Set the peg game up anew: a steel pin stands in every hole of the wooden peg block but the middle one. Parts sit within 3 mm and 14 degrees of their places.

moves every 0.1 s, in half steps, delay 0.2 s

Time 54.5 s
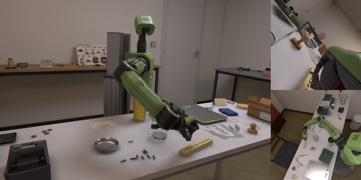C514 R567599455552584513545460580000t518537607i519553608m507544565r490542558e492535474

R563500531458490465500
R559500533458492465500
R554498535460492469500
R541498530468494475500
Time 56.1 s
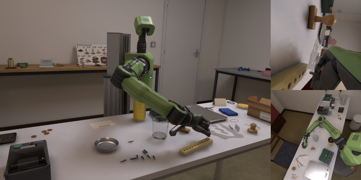C514 R593602468584550477527499596000t518537606i519553608m507544567r490541560e489540475

R502510501500506500500
R502506501498504499500
R500506500498504499500
R500504500
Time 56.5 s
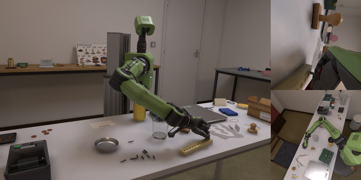C514 R593605468582549472533499595000t518537606i519553608m507544567r490541560e487543475

hold
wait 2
Rt500502499i500499499
Rt500501500i500499500
Rt500498500i500501500
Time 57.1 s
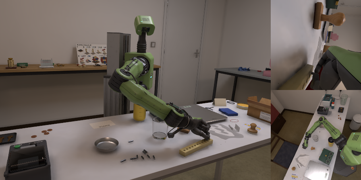C514 R593605468582549470534500594000t518537606i519553608m507544567r490541560e486544475

Rt500497500i500503500
Rt500495500i499505500
Rt500497500i499507500m500500502r500499503
Rt500499500m500499504r500499504
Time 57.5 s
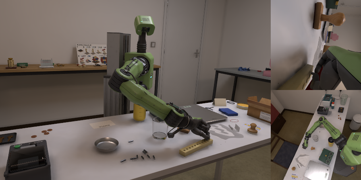C514 R593605468582549470534500594000t518535606i519554608m507544567r490541560e486544475

Rm500499505r500499505
R499494502502496501500
R496486503506490501500m500500502r500500502
R491480491512488502500i500499499m500501502
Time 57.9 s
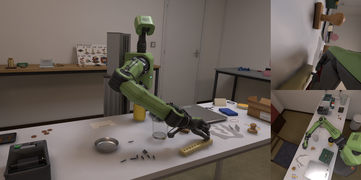C514 R593605468582549470534500594005t518533606i518561608m507543571r490540564e486544475

R485476473518494505500
R476480448521504507500
R467488424524514511500
R459498413528522516500
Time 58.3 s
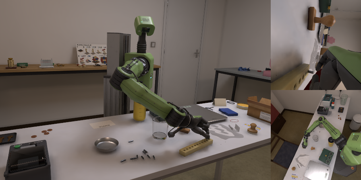C514 R591602466583553480528492596005t518533606i518561608m507544574r490540566e488541475

R453500412529526518500
R446504415526528519500
R438506422525528521500
R432510428527530522500
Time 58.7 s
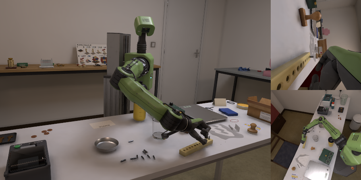C514 R582601449574565481543478588005t518533606i518561608m507544574r490540566e488542475

R427512434527530522500
R424514439528532525500
R418514445529534525500
R416512453530534524500
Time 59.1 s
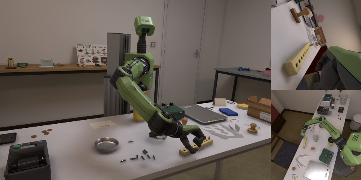C514 R569603434560578481561470573005t518533606i518561608m507544574r490540566e488542475

R412508460533534523500
R412504465536534522500
R411500471537536520500
R409500479536536518500
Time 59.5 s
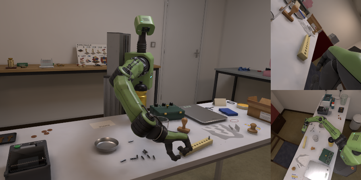C514 R548606422539591490584469545005t518533606i518561608m507544574r490540566e488542475

R408500488537536516500
R405500493537536516500
R403502497535536515500
R402504503535538515500
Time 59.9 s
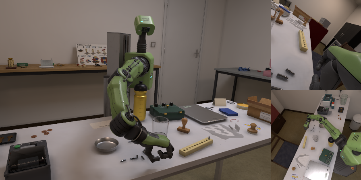C514 R528607418526596507596473512005t518533606i518561608m507544574r490540566e486544476

R399506508533538514500
R400506511532538513500
R404506515528536511500
R418504516524530511500
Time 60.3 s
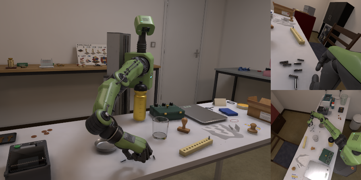C514 R506607419521595525597485479005t518533606i518561608m507544574r490540566e481549477

R436502512517524510500
R461500508510514506500
R484500505505506503500
hold
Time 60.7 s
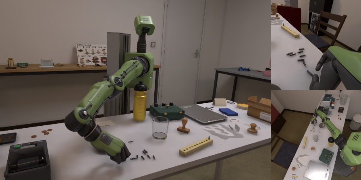C514 R488608423521590537589498455005t518533606i518561608m507544574r490540566e476553479

hold
hold
hold
R514504503503498499500
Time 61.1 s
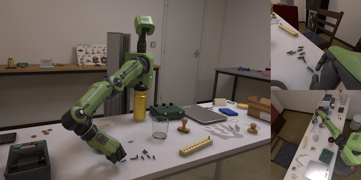C514 R486608423521590539588500453005t518533606i518561608m507544574r490540566e476553480

R528510507504496497500
R528516507504496497500
R522518505504498497500
R515518506
R508516502
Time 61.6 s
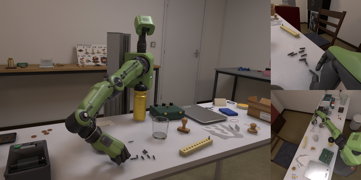C514 R491610424521589541589500455005t518533606i518561608m507544574r490540566e476553479

R504514500497500501500
R502510501
R500506500
hold
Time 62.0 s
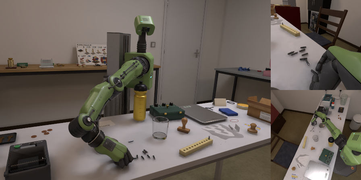C514 R493614425521588542589500455005t518533606i518561608m507544574r490540566e476553480

hold
Rt499505500i500495500
hold
hold
Ri501495500
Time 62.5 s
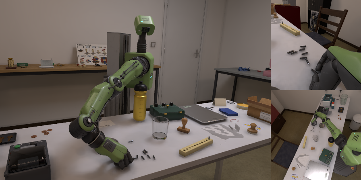C514 R493614425521589541589500455003t518534606i518559608m507544574r490540566e476553480

hold
Rt500497500i500500499
Rt500500498i500499498m500500499r500500499
Rt500502498i500498498m500500497r500500497
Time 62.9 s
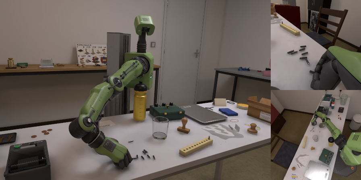C514 R493614425521589541589500455000t518538606i519555608m507544574r490540566e476553480

hold
Rt500501500i500498500m500500497r500500497
Rm500500497r500501497
Rm500500497
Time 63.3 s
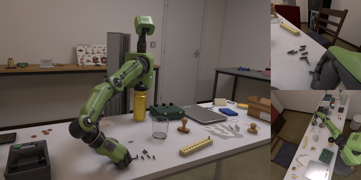C514 R493614425521589541589500455000t518537605i519554607m507544572r490540563e476553480

hold
R500494500
R500486500503498499500
R509480500501494498500
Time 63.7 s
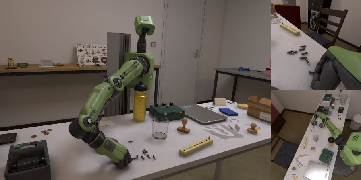C514 R493614425521589541589500455000t518537605i519553607m507544569r490541560e476553480

R522480498496490495500
R541480496487482490500
R569482495478470486500
R589482492470462483500
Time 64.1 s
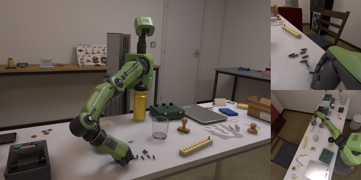C514 R495611424521588542591498459000t518536605i519553608m507544568r490541560e478553479

R598482493465460481500
R600482496463460480500
R601482499462462479500
R601484504462464479500t500502500i500497499
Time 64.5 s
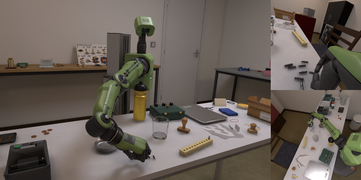C514 R512607422523593529597481486000t518536605i519553608m507544568r490541560e482549477

R601484508462466479500m500500499r500500499
R600484514460466478500t501504499i501496498m500500498r500501498
R596484521461466476500m500500497
R592486528461466476500i501496497
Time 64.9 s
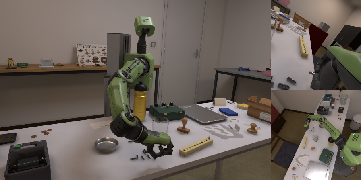C514 R535604422532594510592467521000t518536606i519553608m507544568r490541560e487545475

R586488534461466476500t500504498r500500499
R582490541461464476500
R577490547462464474500
R573492554462466474500
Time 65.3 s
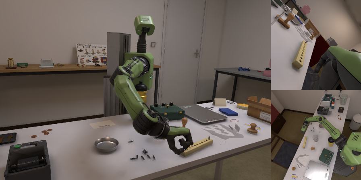C514 R555601427547588493576463553000t518537606i519553608m507544565r490542558e488541475

R569496561464466475500
R565498568464464475500
R559496574462464474500
R556496580462466474500
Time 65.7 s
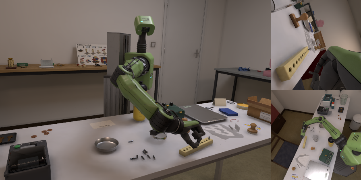C514 R572599439565574484552471580000t518537606i519553608m507544565r490542558e489540475

R551496586464468473500
R541498578470472476500
R530496560476478482500
R517496539485486489500
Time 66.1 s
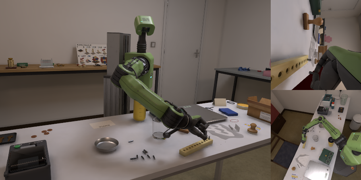C514 R585597456582555485526488596000t518537606i519553608m507544565r490542558e489539475

R506498517494494494500t500503499i500497498
Rt500502499m500500501r500500501
Rm499500502r500500502
hold
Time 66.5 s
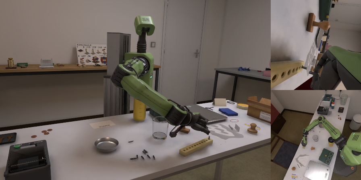C514 R590597465588546488514499599000t518537606i519553608m507544565r490542558e489539475

R499506502502502501500
R500518504502504501500
R499526506502508501500
R500526504501510503500
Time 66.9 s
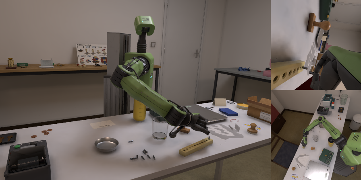C514 R590598465588546487515498599000t518537606i519553608m506544567r490542560e489539475

R501520503499510502500
R501518503500508500500
R500514500500506500500
R500510500500506500500
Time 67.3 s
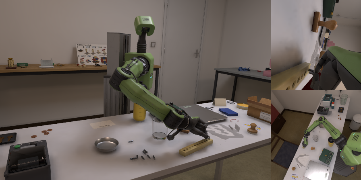C514 R590603465586547481522498597000t518537606i519553608m506544567r490542560e487542475

R500506500
R500504500500502500500
R500504500501502503500
hold
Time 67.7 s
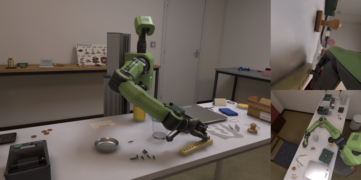C514 R590605465586547478525498597000t518537606i519553608m506544567r490542560e486545475

R502500501500500500500
hold
hold
Rt500501500i500498499
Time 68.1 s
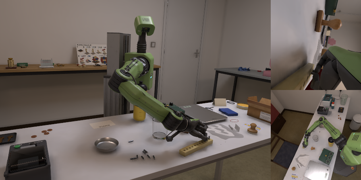C514 R590605465585547478526498596000t518537606i519553608m506544567r490542560e486544475

Rt500501500i500499500
Rt500498500i500502500
Rt500497500i500503500
Rt500495500i499504500
Rt500498500i499506500m500500502r500499503
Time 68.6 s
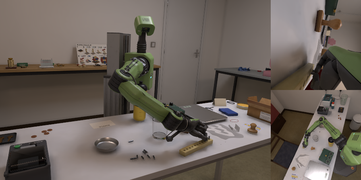C514 R590605465585547478526498596000t518536606i519554608m506544567r490542560e486545475

Rr500499504
Rm500500502r500499505
Rm500500502
Rm500500502
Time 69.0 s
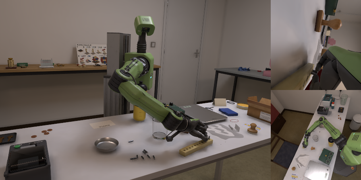C514 R590605465585547478526498596004t518533606i518560608m506544569r490541562e486545475

Rm500500502r500500501
Rm500500502
Rm500500502
R500494500m500500502
R500480500m500500502e500482500
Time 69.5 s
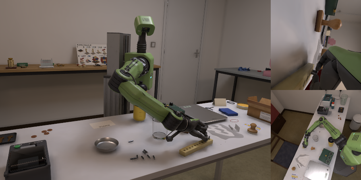C514 R590605465585547478526498596004t518533606i518561608m506544572r490541566e486545475

R500466500m500500502e500466500
R499456502e500458500
R499460502e497458501
R499472502e497470501
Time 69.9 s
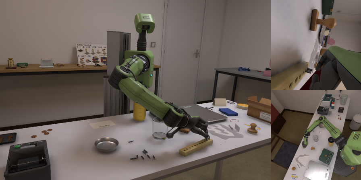C514 R590600465585547478526498597004t518533606i518561608m506543574r490541566e486541475

hold
R500498500
hold
hold
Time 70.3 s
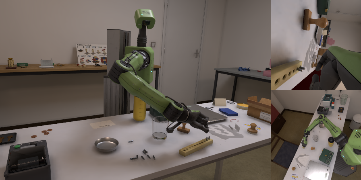C514 R590595465585547478526498597004t518533606i518561608m506543574r490541566e486534475

hold
R494502494507502504500
R487504486513506510500
R477508476523508517500
R467508468530512524500
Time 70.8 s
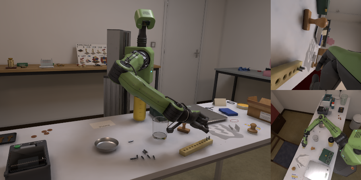C514 R589595465585549479527496596004t518533606i518561608m506543574r490541566e486534475

R458508461536514529500
R452506459540516531500
R445504458540518531500
R441504458540520531500
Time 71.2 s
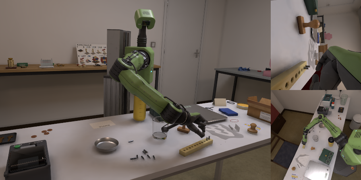C514 R582598458574566484536481591004t518533606i518561608m506543574r490541566e488532475

R436502460542522532500
R432502462540524531500
R429504463538524530500
R425506465537526532500
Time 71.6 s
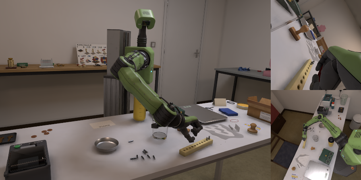C514 R568599450555584498555466576004t518533606i518561608m506543574r490541566e489530475

R424510467537530532500
R423512469534532533500
R422516472530532533500
R421518474528534532500
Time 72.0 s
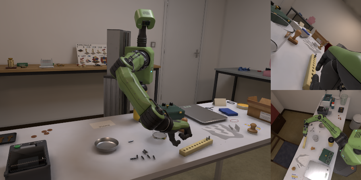C514 R552601443536592514576463553004t518533606i518561608m506543574r490541566e488531475

R420520476527536533500
R420520479524536534500
R422518480523536533500
R423514482521534532500
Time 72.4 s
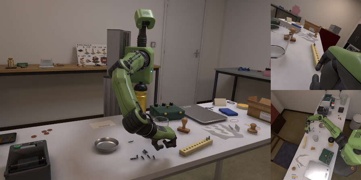C514 R534605437518594529594474523004t518533606i518561608m506543574r490541566e486534475

R436508487517526528500
R454504493512518520500
R477502496506510510500
hold
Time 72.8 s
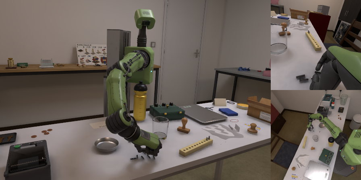C514 R517608434506591541600495497004t518533606i518561608m506543574r490541566e485535476

hold
hold
hold
R502504513504498500500
R505510524507496499500
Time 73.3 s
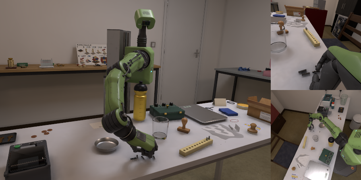C514 R514608434503590543600500493004t518533606i518561608m506543574r490541566e484536476

R504516525507496499500
R503518520
R501518514
R501516507
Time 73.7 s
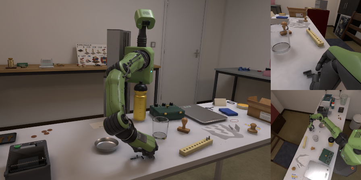C514 R515611438502588547600500495004t518533606i518561608m506543574r490541566e484536476

R501512503498502499500
R501510503
R500506500497500501500
hold
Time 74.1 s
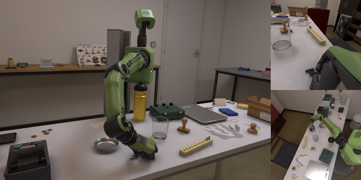C514 R515614440503589546600499494004t518533606i518561608m506543574r490541566e483537476

hold
hold
Rt500504500i501495500
hold
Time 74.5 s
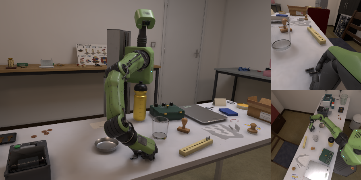C514 R515614439503589545600500495004t518533606i518561608m506543574r490541566e483537476

Ri500495500
Ri500495500
Rt499501500i500495500
Rt499499500i500500501
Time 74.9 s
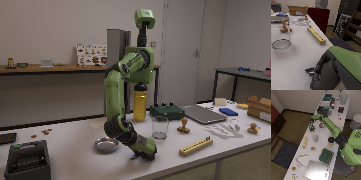C514 R515614439503589545600500495000t518537606i519556608m506543574r490541566e483537476

Rt500500499i500499499m500500499
Rt500502498i500498498m500500497r500500497
hold
Rt500503499i500496499m500500497r500500497
